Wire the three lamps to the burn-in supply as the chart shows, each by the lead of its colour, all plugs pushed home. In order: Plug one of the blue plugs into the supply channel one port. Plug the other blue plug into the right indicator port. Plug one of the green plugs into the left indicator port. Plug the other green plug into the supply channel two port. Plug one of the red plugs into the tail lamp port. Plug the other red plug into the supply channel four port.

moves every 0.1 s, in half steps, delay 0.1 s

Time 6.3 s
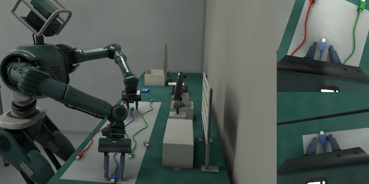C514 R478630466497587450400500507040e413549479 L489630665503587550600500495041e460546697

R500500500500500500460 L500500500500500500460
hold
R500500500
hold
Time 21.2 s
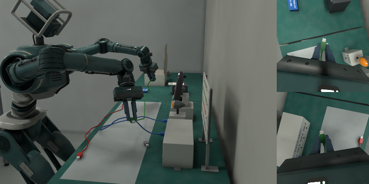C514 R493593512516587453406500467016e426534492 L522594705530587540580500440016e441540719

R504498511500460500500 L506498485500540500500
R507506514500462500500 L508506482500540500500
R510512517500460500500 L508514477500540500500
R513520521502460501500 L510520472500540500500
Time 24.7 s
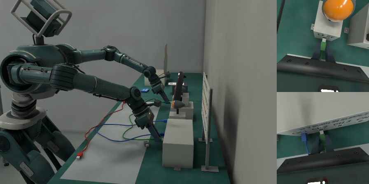C514 R520622531551586492484501401016e433549496 L544623674551586491484500401016e452551709

R512500499 L512500499
R512500499 L512500499
R512500499 L514500497
R514500497 L516500498
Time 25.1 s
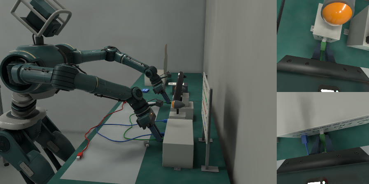C514 R522623531551586492484500401016e434550497 L546623674550586491484500401016e454551708

R517500496 L516502498
R517500496 L519502497
R519500495 L521502496
R522500494 L524502495
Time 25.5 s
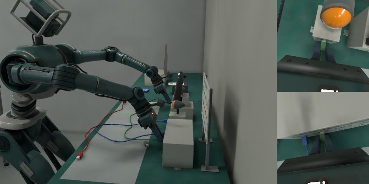C514 R523622531550586492484500401016e435550498 L547623674550586491484500401016e455552706

R524500495 L521502496
R498502499501500498500 L503502499499500497500
hold
hold
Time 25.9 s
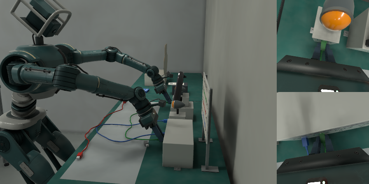C514 R524623530551586492484501401016e435550498 L547623674550586491484500401016e455552705

L504502500
hold
hold
L500502500500500500500
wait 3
R498502499499500502524 L500502500500500500524
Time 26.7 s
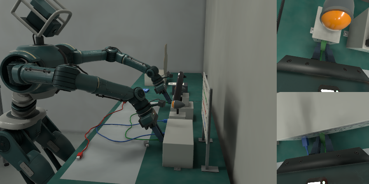C514 R524623530551586492484501401016e435550498 L547623674550586491484500401016e455552706

hold
hold
hold
hold
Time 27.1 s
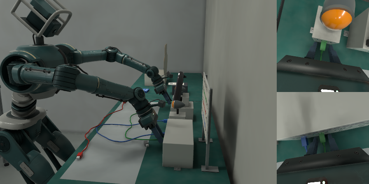C514 R524623530550586492484501401038e435550498 L547623674550586491484500401040e455552706

hold
R495492502 L496490500
R481472503499500497500 L484472502499500497500
R462456501499506497500 L466458509499494497500
R439452495500518500500 L444454519501482498500
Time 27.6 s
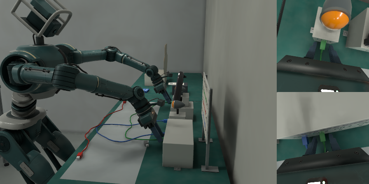C514 R522621531551586492484500401040e434549497 L546621674550586491484499401040e453551708

R426460489500530500500 L434460526500472500500
R424472484500536500500 L435472528500464500500
R427484481500540500500 L439484530500462500500
R431492478501540503500 L443492530501460503500e470490524
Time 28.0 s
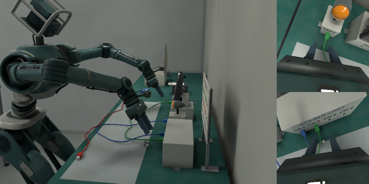C514 R508612529549585483466500406040e427543490 L534613678552585500501499400040e444547717

R433494477499540502500 L445494531501460503500e474490519
R435496478500540500500 L446496529500460500500
R434498480500540500500 L444500528500462500500
R433500479499542502500e487492490 L444500528499462502500
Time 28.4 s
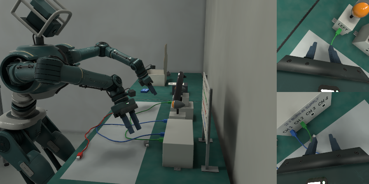C514 R494611524542586470441500419040e423542487 L522611684550585515529500404040e438546722

R433502479499542502500e490492493 L445502526499460502500
R434504480499540502500 L444504528500460500500
R432506481502540501500 L442506527502460501500
R432506481502540501500 L444506528499462502500
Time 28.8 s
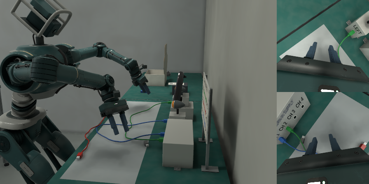C514 R481611520531586459420500440040e420541485 L510612690544586528555499416040e434547725

R432508481499540502500 L445508526499462502500
R434508482499540502500 L442510527500460500500
R434510482500538500500 L442510527502460501500
R431512483500540500500 L443510525500462500500
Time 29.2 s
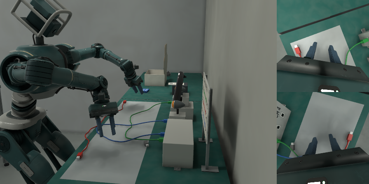C514 R466612516518586452406500465040e417543482 L498613695534586539576500435040e430549727

R431512483499540502500 L443510525499462502500
R433512484501540503500 L440512526499460502500e481502509
R433512484502538501500 L441512524499462502500e482498507
R435510485500536500500e473506486 L447510522500464500500e484504506
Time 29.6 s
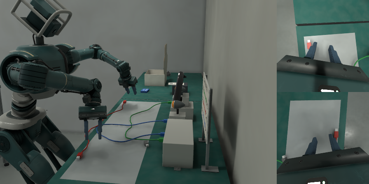C514 R452615512504586450400500493040e412545479 L486615701521586546591500458040e426550729

R445508487500532500500 L454510519500468500500
R460506491500524500500 L465508515500476500500
R476506496499516502500 L478504510502486501500
R490502498 L489502504
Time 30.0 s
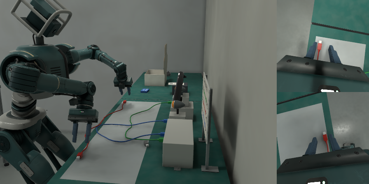C514 R441617510493587450401500515040e406547476 L476617705511586550598500480040e422551731

R498500499 L497502501499498502500
hold
L502500501500500500500
hold
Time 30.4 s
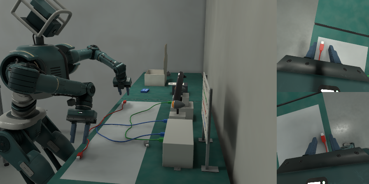C514 R439617509490586450402499518040e406547476 L475618705509586550598500483040e422551731

L500500500
R502508501501498498500 L501506498
R504526502503492499500 L502524496498500499500
R504540500503488499500 L502540496497498501500
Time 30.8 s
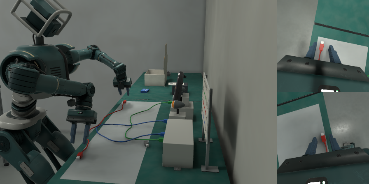C514 R440618509491587451401500517040e406547476 L475619705509586550598500483040e422551731

R503544499500490500500 L499544497
R502540501500494500500 L501540498
R502536501 L500536500
R500530500 L500530500
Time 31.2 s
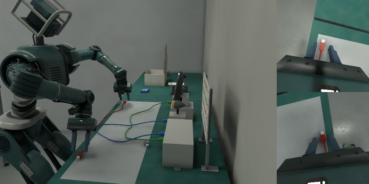C514 R441627509494587451401500511040e408550476 L476627705508586550599501483040e425552730

hold
hold
R500500500
R500500500500500500460 L500500500498500499460
hold
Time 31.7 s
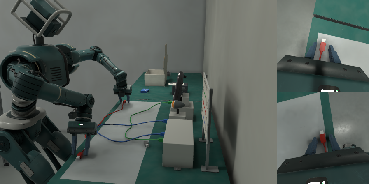C514 R440630509494587451401500511040e409552476 L475630705508586550599500483040e426553729

hold
hold
hold
hold
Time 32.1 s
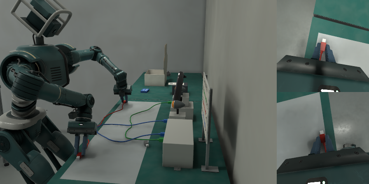C514 R440630509494587451401500511016e409552476 L475630705508587549599500483017e426553729

hold
hold
R500478500500496500500 L500478500500504500500
R502452501500492500500 L500452500500510500500
R502424501501486498500e475462491 L502422501500514500500
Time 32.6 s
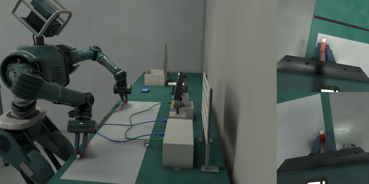C514 R441627509495587451400500509016e408552476 L476627705509587549598500481016e425553730

R503406499500482500500 L503404499502518501500
R504392500500480500500 L504392500502520501500
R507392499500480500500 L505392498502522501500
R519394497499476502500 L518392495502526501500
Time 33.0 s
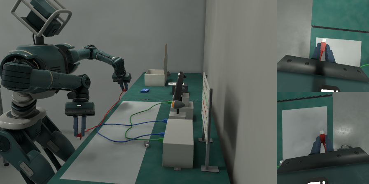C514 R441607509502587451400501496016e402544474 L476607704516587547595500469016e418551733

R536398494497470501500 L533396490503530499500
R556416492498466499500 L550414485500534500500
R570434489500464500500 L564434478500536500500
R584456489500464500500e511480509 L576456472500538500500
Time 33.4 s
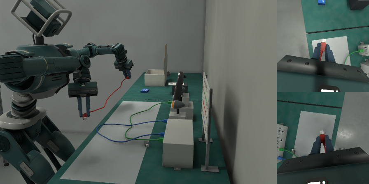C514 R449587508513587452403500474016e397538474 L484588702526587542585500448016e418549733

R593474488500464500500e518484510 L583474469501538498500
R598490486498462499500e522492510 L587488466501540498500e543474477
R598500486498462499500e523500508 L588500460501540498500
R595512487500462500500e525504509 L582510453500538500500
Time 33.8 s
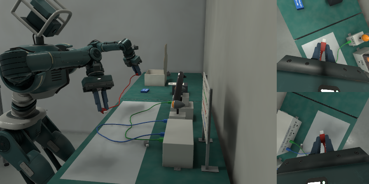C514 R469582506524587457413500450016e401534476 L501583695537587534568500427016e426544729

R587520490501462498500e523510508 L574520445500538500500
R578530492501462498500e517510505 L564528434500540500500
R570536496501462498500e517512505 L555536424498540499500
R561544496500462500500e514520502 L543546416498538499500
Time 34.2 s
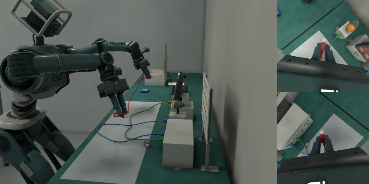C514 R486587504535587465430500429016e406536477 L516587683544587523545501411016e436541723

R551552498500462500500e513522501 L534554408498538499500
R541558501501464498500e507524499 L521560402500536500500
R532560501501466498500 L513560401500534500500
R525564502500468500500 L508562401498532499500
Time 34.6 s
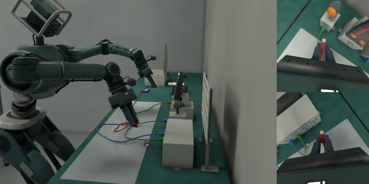C514 R496597504543587476450500413016e408539478 L522597664549587511520501402016e445542715

R523564503500470500500 L506562402498532499500
R523564503500470500500 L505564404498532499500e540516454
R524564504500472500500 L509564406500530500500
R530566502500474500500 L515564411500528500500
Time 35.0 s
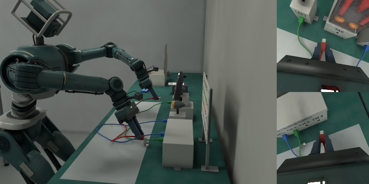C514 R502610504548587485470500404016e410545478 L524610644550586499498500400016e454545706

R535562500500476500500 L521562422500524500500
R534550497 L525552452498514499500
R530536496501494498500 L527536479
R519518497 L519520495
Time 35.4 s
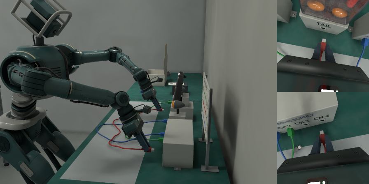C514 R509622504549587492483500401016e415550480 L529622631550586492484500401016e462551695

R507506499
hold
hold
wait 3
R501500498 L503500503
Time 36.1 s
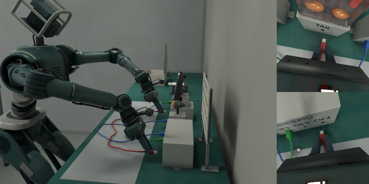C514 R510623504550586492484500401016e416552481 L531624630550586492484500401016e463553693

R504498495 L507498503
R508498492 L509498504
R510498493 L509498504
R510500493 L511500505
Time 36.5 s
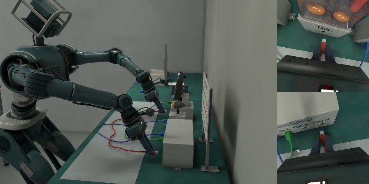C514 R511623502550586492484500401016e417552481 L532623631550586492484500401016e463553693

R510498493 L511498505501500498500
R510498493 L511498505
R509498495499502497500 L509498504e502492496
R510498493 L510500502
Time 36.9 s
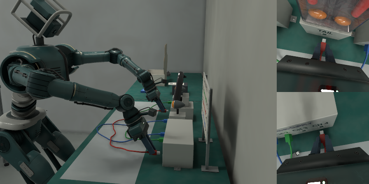C514 R513623501550586492484500401016e418552482 L534623632550586492484500401016e463553693

R510500493 L512498503
R509500495 L513500501
R510500498 L512498499
R512498499 L510500498
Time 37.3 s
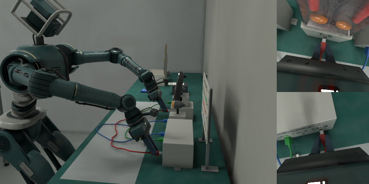C514 R515622500550586491483500401016e419552482 L537623633550586492484500401016e463552692

R512500499 L512500499
R512500497 L512502499
R511502496 L512500499
R512502497 L513500499
